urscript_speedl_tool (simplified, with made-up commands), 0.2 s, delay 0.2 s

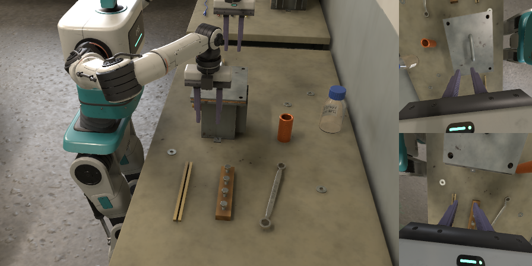R 24 720 1063, 1 100 0, 99 -1 -12, 47. L 109 618 1341, 0 100 0, -99 0 12, 31. Base. Camera 1784, 0 59 81, 100 0 0

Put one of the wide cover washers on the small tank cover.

right: speedl(in_tool([0.061, -0.188, 0.135, 0.00, 0.00, 0.00]), a=5)
right: rq_move(161)
left: speedl(in_tool([-0.130, -0.066, 0.044, 0.00, 0.00, 0.00]), a=5)
left: rq_move(192)
set_base([0.000, 0.000, 0.00])
